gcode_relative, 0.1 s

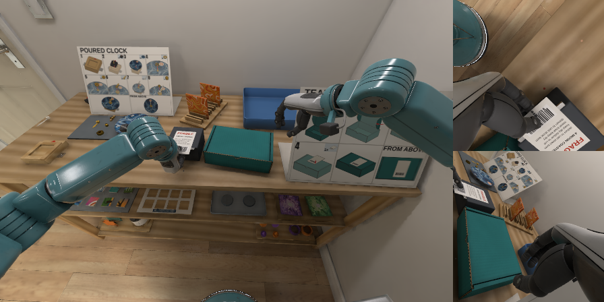R 519 -231 187, 19 4 -98, 90 39 19, 24, tips 15 27 124, 21 66 125, 4 67 125. L 579 93 75, 87 -22 -44, 43 -11 90, 0, tips 15 -38 124, 21 -52 125, 4 -53 125. Base. Camera 179 -12 484, 68 -10 -73, -14 -99 0

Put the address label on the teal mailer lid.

T1 G91 G1 X0.0 Y0.0 Z0.0 A0.0 B0.0 C0.0 S24.5
T2 G91 G1 X-1.9 Y0.3 Z3.0
